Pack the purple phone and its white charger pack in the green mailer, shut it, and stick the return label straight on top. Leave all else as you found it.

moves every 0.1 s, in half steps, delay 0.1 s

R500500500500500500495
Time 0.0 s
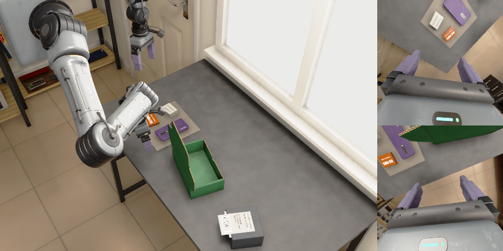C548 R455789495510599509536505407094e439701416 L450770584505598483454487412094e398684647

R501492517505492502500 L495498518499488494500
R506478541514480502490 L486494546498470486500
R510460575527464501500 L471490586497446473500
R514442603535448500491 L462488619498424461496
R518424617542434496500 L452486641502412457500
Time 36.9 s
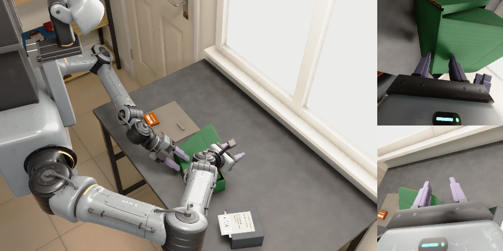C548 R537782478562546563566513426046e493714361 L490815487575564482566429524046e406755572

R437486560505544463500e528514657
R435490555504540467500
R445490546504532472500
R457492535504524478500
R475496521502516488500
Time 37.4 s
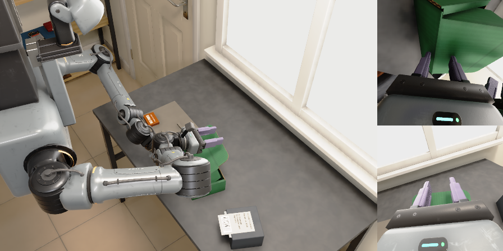C548 R521778492590521537538501407046e498715401 L490815487575564482567429524046e406754572

R490498509499506496500
hold
hold
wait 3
R499502502
hold
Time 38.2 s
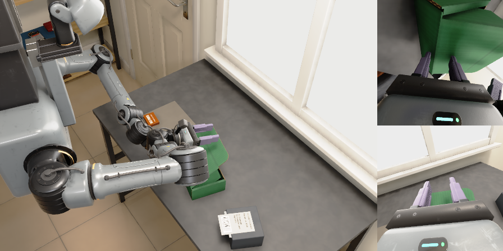C548 R519777494593518533533500406046e496715410 L490815487575564482566429524046e406754572

hold
hold
R508506503499500504500
R517514506497500508500
R527524508496500511500
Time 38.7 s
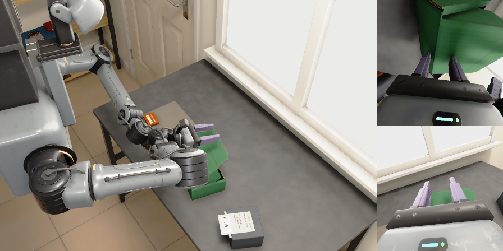C548 R520779495592520533533500406046e497717409 L490815487575564482567429524046e406754572

R532530512494500515500
R534536512492498521500
R534540512491498524500
R531542509490500526500
R525540507490500526500
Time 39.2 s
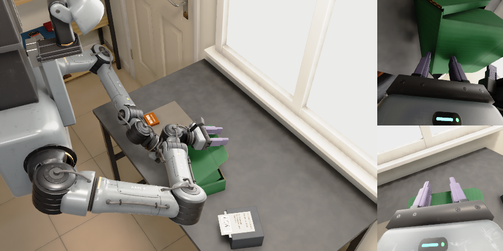C548 R529788498587538531533499406046e494739396 L490815487575564482566429524046e406754572

R518540504491500531500
R509538503489500536500
R502538501486498538500
R496536499486498538500
R491532497487500536500
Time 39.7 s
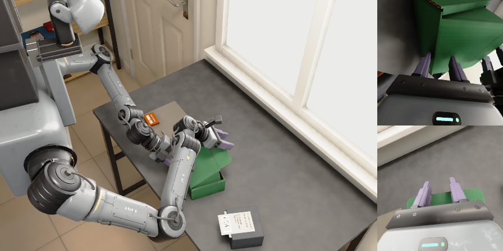C548 R533797499570566525534500406046e478766396 L490815486574564482567429524046e406754572

R486528497488500532500
R482526496490500526500
R477524494490500522500
R472524494491498518500
R470526495492498516500
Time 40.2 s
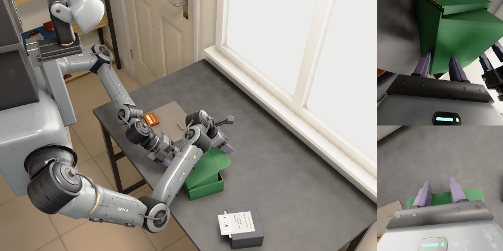C548 R532802498552583519533501406046e466776409 L489815486573565481568430523047e405754572

R472524496493498514500
R476520495494498515500
R476516495494498517500
R476514495492498516500
R475516497494498517500
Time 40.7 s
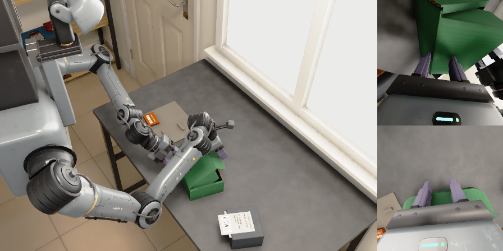C548 R527808496539591514533500406046e460778416 L489814486575564482567429524046e405754572

R474518495493500519500
R474516495492500521500
R476512495492498521500
R484510498494498515500 L505508504
R491506501494498511500 L505512504
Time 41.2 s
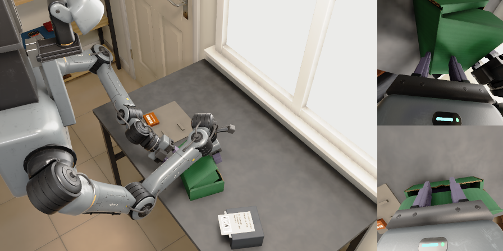C548 R521814494523597509533501406046e454779423 L490814486575564482566429524047e406754572

R495508502494500511500 L505514504
R495508502495500513500 L505518504
R497506501494500515500 L505522504
R499502502494498515500 L503524503
R501500503494498515500 L503528503
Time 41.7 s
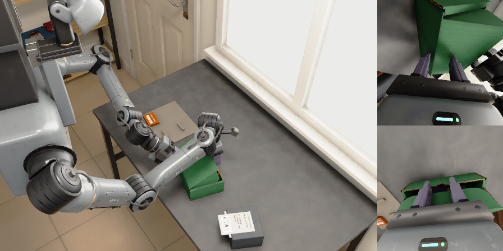C548 R520817494510599504533500406046e454776429 L490816486575563481566429524048e405755572

R501498504495500513500 L503530503
R501496504496500511500 L503530503
R501498504497498508500 L503530503
L503528503
L503528503
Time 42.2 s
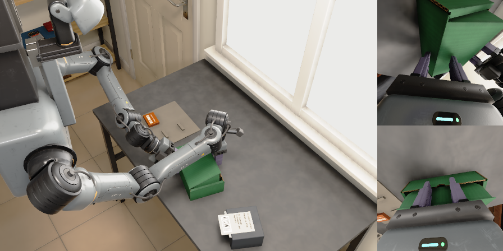C548 R521817494500600500533500406046e458770433 L490818486576563482565428524049e405756571

R497496501
hold
hold
R504476501
R508452503501500496500
R506434500506502485500
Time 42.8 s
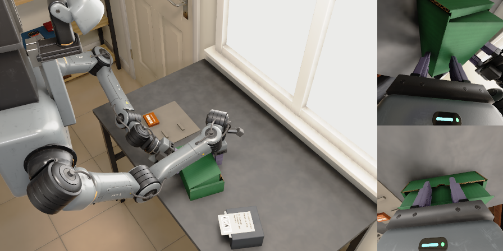C548 R521816494500600500533500406046e458770434 L490818486576563482565428524048e405756571

R498432495508502473500
R483448489511502464500
R470468489514502456500
R467492490514500456500
R472514494514500461500
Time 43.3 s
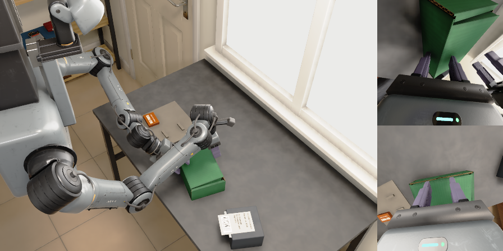C548 R519802492527596508531500405046e450779426 L490820486575563482566428524047e406756571

R485534499511500470500 L495510502
R497548501508498477500 L490506505
R502548505506498483500 L485500505
R501544503504500489500 L481496506
R501538503505500491500 L479490505
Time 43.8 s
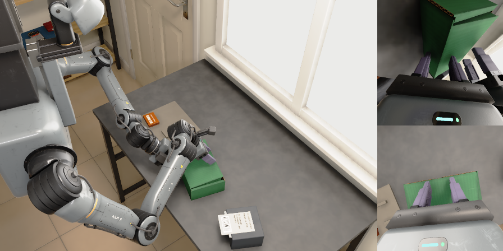C548 R516811492552584516532499405046e460782401 L489819487575564482566429523046e405756571

R502532501505500493500 L482486504
R501520498502500494500 L489490502
hold
hold
hold
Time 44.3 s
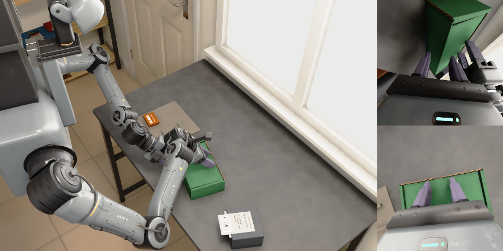C548 R516816492557580519531500405046e466778395 L486817488575564482567429524046e402755573

R501492498 L492486510
R501472492504502501500 L485470524
R499460463525516496500 L481458535504508495500
R496468430544530491495 L484454537510516489500e467454537
R495484421546530491500 L494466523514520486500
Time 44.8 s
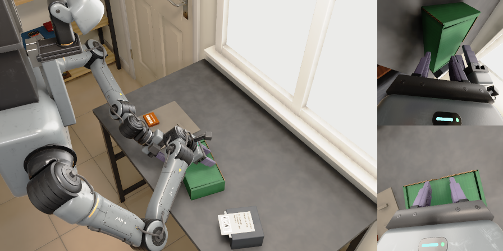C548 R516811489559578522526507404046e465779390 L483811493575563481566428521046e398751578

R494494434539526493500 L504482512514522486500
R497498445537524492500e552420421 L509490512514524484500
R496500447534524493497e556410442 L509490512516524485497
R495502443534522495500e552412468 L508492507516524485500
R497502445532522495500e548420492 L509494505514522486500
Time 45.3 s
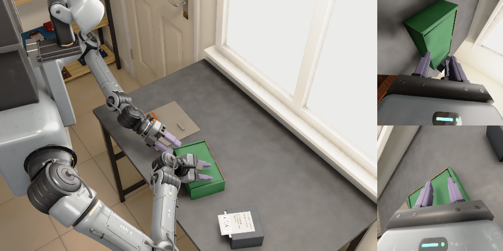C548 R514808471571562532504542409038e478760364 L483805497578556473557418497046e393744583

R497502445532522495500e542438518 L509496505514522486500
R496502447532522493497e534460536 L508496507514522486500
R497502450528522493500e517494536 L507494505513520488500
R498502452525520494500e496524522 L505496504511518487500
R494504457525518494500e461562486 L505496504511518487500
